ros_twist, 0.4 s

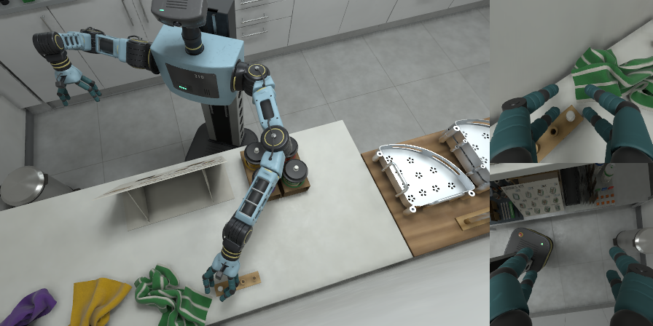R 287 -404 184, 24 12 -96, 42 -91 -1, 103, tips 19 -60 131, 19 60 132, -19 60 131, -19 -60 131. L 784 312 83, 78 -10 -62, -13 -99 0, 34, tips 19 25 131, 19 -25 131, -19 -25 131, -19 25 131. Base. Camera 764 413 1087, -39 -13 -91, -29 96 -2

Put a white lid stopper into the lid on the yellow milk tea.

right_twist: {linear: {x: 0.000, y: 0.000, z: 0.000}, angular: {x: 0.00, y: 0.00, z: 0.00}}
right_gripper: {position: 0.104}
right_thumb: {thumb_x: 0.000, thumb_y: 0.000, thumb_z: 0.000}
right_index: {index_x: 0.000, index_y: 0.000, index_z: 0.000}
right_middle: {middle_x: 0.000, middle_y: 0.000, middle_z: 0.000}
right_ring: {ring_x: 0.000, ring_y: 0.000, ring_z: 0.000}
left_twist: {linear: {x: 0.001, y: -0.001, z: -0.052}, angular: {x: 0.00, y: 0.00, z: 0.00}}
left_gripper: {position: 0.034}
left_thumb: {thumb_x: 0.000, thumb_y: 0.000, thumb_z: 0.000}
left_index: {index_x: 0.000, index_y: 0.000, index_z: 0.000}
left_middle: {middle_x: 0.000, middle_y: 0.000, middle_z: 0.000}
left_ring: {ring_x: 0.000, ring_y: 0.000, ring_z: 0.000}
cmd_vel: {linear: {x: 0.000, y: 0.000}, angular: {z: 0.000}}
